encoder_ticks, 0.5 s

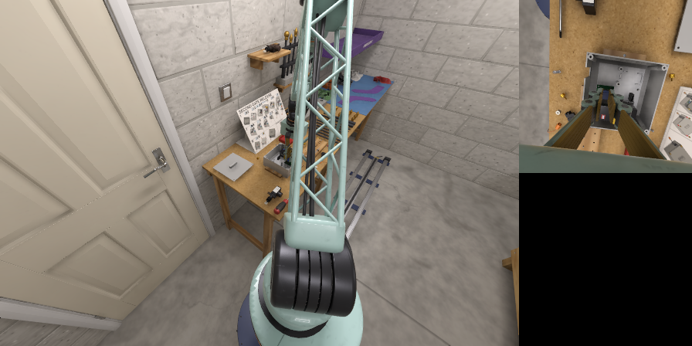R joints 57 48 111 0 22 33, 422 -612 897, 0 0 -100, 100 0 0, 14. Torso joints 223. Base. Head -51 47. Camera 30 149 1653, 43 -53 -73, -77 -63 0
2700,2591,3305,2043,2295,2422,14,223,0,0,2048,1473,2583

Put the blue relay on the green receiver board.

2700,2600,3304,2043,2288,2422,0,223,0,0,2048,1473,2583
